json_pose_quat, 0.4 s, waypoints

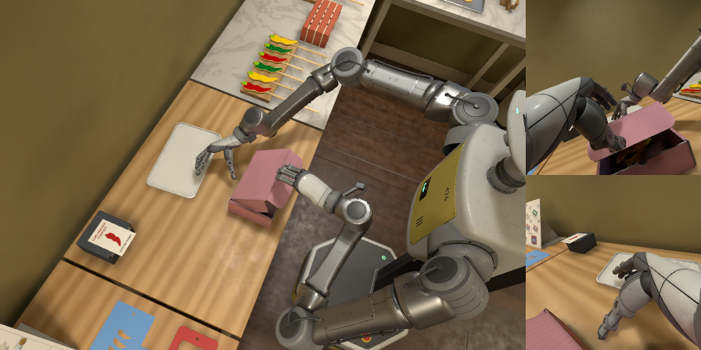R 730 22 58, -16 65 -74, 97 24 0, 104, tips 9 -10 133, 25 112 135, 7 112 136, -11 113 131. L 480 12 200, 54 -30 -79, -82 3 -57, 65, tips 12 -10 134, 25 -91 136, 7 -90 135, -11 -91 132. Base. Camera 469 557 1145, 9 -48 -87, -92 -37 11
{"right": {"position": [0.730, 0.022, 0.058], "rotation": [0.283, -0.575, -0.735, -0.220], "gripper": 0.104, "thumb": [0.009, -0.010, 0.133], "index": [0.025, 0.112, 0.135], "middle": [0.007, 0.112, 0.136], "ring": [-0.011, 0.113, 0.131]}, "left": {"position": [0.480, 0.012, 0.200], "rotation": [0.107, -0.626, 0.708, -0.309], "gripper": 0.065, "thumb": [0.012, -0.010, 0.134], "index": [0.025, -0.091, 0.136], "middle": [0.007, -0.090, 0.135], "ring": [-0.011, -0.091, 0.132]}, "base": [0.000, 0.000, 0.000]}

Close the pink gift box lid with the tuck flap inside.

{"right": {"position": [0.729, 0.021, 0.058], "rotation": [0.283, -0.577, -0.734, -0.221], "thumb": [0.009, -0.011, 0.133]}, "left": {"position": [0.483, 0.011, 0.198], "rotation": [0.108, -0.626, 0.708, -0.309], "gripper": 0.060, "thumb": [0.013, -0.014, 0.134], "index": [0.025, -0.088, 0.135], "middle": [0.007, -0.088, 0.135], "ring": [-0.011, -0.088, 0.132]}}
